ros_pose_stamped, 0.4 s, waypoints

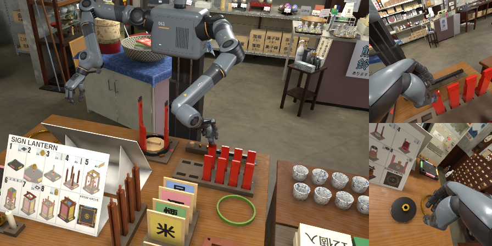R 495 -372 208, 0 0 -100, 94 -34 0, 17, tips 17 30 123, 25 64 125, 6 63 125, -13 40 67. L 509 354 180, -11 36 -93, 99 10 -8, 22, tips 16 -27 124, 25 -66 125, 6 -66 125, -13 -40 66. Base. Camera 1619 616 938, -81 -29 -51, -36 93 4
right_pose: {position: {x: 0.4955, y: -0.3718, z: 0.2079}, orientation: {x: 0.818, y: 0.575, z: 0.000, w: 0.002}}
right_gripper: {position: 0.0166}
right_thumb: {thumb_x: 0.0166, thumb_y: 0.0302, thumb_z: 0.1233}
right_index: {index_x: 0.0250, index_y: 0.0635, index_z: 0.1249}
right_middle: {middle_x: 0.0056, middle_y: 0.0629, middle_z: 0.1247}
right_ring: {ring_x: -0.0131, ring_y: 0.0400, ring_z: 0.0667}
left_pose: {position: {x: 0.5094, y: 0.3542, z: 0.1802}, orientation: {x: -0.665, y: -0.721, z: -0.098, w: 0.167}}
left_gripper: {position: 0.0222}
left_thumb: {thumb_x: 0.0162, thumb_y: -0.0275, thumb_z: 0.1238}
left_index: {index_x: 0.0252, index_y: -0.0662, index_z: 0.1251}
left_middle: {middle_x: 0.0056, middle_y: -0.0662, middle_z: 0.1247}
left_ring: {ring_x: -0.0131, ring_y: -0.0400, ring_z: 0.0664}
base: {forward: 0.0000, left: 0.0000, turn_left: 0.000}

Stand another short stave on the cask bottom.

right_pose: {position: {x: 0.4954, y: -0.3719, z: 0.2080}, orientation: {x: 0.818, y: 0.575, z: 0.000, w: 0.002}}
right_thumb: {thumb_x: 0.0166, thumb_y: 0.0302, thumb_z: 0.1231}
right_index: {index_x: 0.0254, index_y: 0.0642, index_z: 0.1253}
right_middle: {middle_x: 0.0056, middle_y: 0.0630, middle_z: 0.1247}
right_ring: {ring_x: -0.0132, ring_y: 0.0400, ring_z: 0.0668}
left_pose: {position: {x: 0.5128, y: 0.3526, z: 0.1570}, orientation: {x: -0.668, y: -0.718, z: -0.099, w: 0.166}}
left_gripper: {position: 0.0214}
left_thumb: {thumb_x: 0.0163, thumb_y: -0.0274, thumb_z: 0.1237}
left_index: {index_x: 0.0250, index_y: -0.0663, index_z: 0.1251}
left_middle: {middle_x: 0.0056, middle_y: -0.0663, middle_z: 0.1246}
left_ring: {ring_x: -0.0132, ring_y: -0.0400, ring_z: 0.0665}
